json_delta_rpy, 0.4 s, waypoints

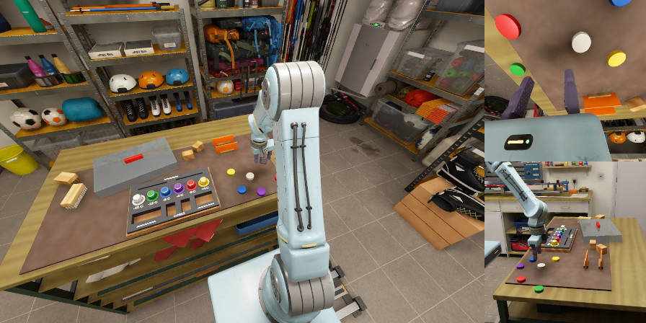R 526 -104 109, 0 0 -100, 0 100 0, 52. Base. Camera 16 157 672, 66 -24 -71, -35 -94 0

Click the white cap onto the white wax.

{"arm": {"position": {"x": -9.2, "y": 56.4, "z": -57.5}, "rotation": {"roll": -0.2, "pitch": -0.5, "yaw": 0.0}}, "base": {"forward": 0.0, "left": 0.2, "turn_left": 0.0}}
